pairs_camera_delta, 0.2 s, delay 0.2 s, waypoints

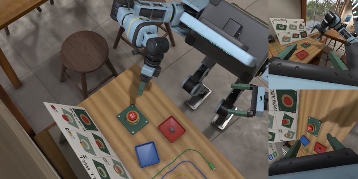R 40 -13 1684, -25 77 58, 31 -50 81, 90. L 389 36 1559, -96 -10 27, 23 -83 51, 110. Base. Camera 2481, -1 -43 -90

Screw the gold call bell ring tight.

done
